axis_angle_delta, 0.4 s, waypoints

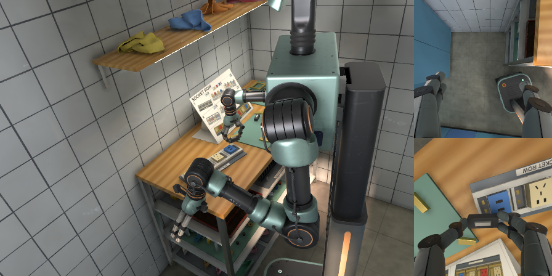R 403 -427 87, 0 1 -100, 74 67 0, 50, tips 0 -34 146, 12 33 146, -12 33 147. L 385 248 217, 29 0 -96, -35 -93 -11, 126, tips 0 75 145, 12 -74 147, -12 -74 147. Base. Camera 19 855 1011, 32 -77 -56, -95 -29 -15

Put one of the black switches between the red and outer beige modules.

right position: 5.0 8.0 0.0; rotation: -0.02 0.01 -1.00 30.2; gripper: 3.5; thumb: 0.0 0.7 -0.1; index: 0.0 -0.5 -0.1; middle: 0.0 -0.6 -0.1
left position: 0.0 0.0 0.0; rotation: -0.85 0.52 -0.10 0.1
base: 0.0 0.0 0.0
